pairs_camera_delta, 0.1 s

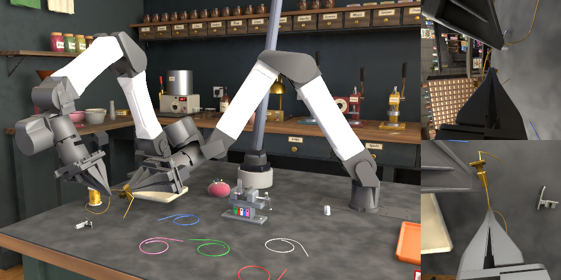R -229 115 832, 42 90 13, -49 34 -80, 0. L -188 110 823, -65 42 -63, 25 90 35, 1. Camera 1179, 0 -98 -18

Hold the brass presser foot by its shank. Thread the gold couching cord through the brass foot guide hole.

R: position x=-5 y=+0 z=+0 rotation rx=-0.4 ry=-3.2 rz=+3.2 | L: position x=+5 y=-3 z=-4 rotation rx=+0.0 ry=-0.3 rz=+0.0 grip=-1
